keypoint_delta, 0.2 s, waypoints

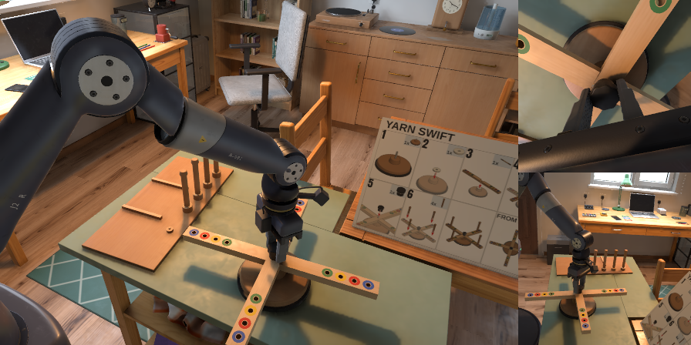R 50 581 548, 0 100 0, 43 0 -90, 34. Base. Camera 682, 1 57 82, 100 -2 0

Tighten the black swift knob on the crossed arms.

R499500501525500470478500527 B500500500
